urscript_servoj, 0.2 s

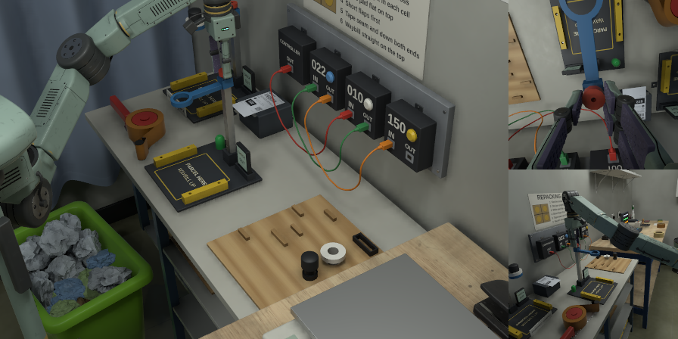R joints -25 116 74 60 74 115 167, 790 -94 292, 0 -2 -100, 49 87 -1, 28. Torso joints 608. Camera -363 -1208 1165, 60 54 -60, 64 -77 -6
servoj([-0.4290, 2.0180, 1.2841, 1.0433, 1.2829, 2.0087, 2.9090])
rq_move(196)
set_torso([0.608])

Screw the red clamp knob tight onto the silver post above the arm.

servoj([-0.4368, 2.0207, 1.2900, 1.0524, 1.2758, 2.0014, 2.7950])
rq_move(173)
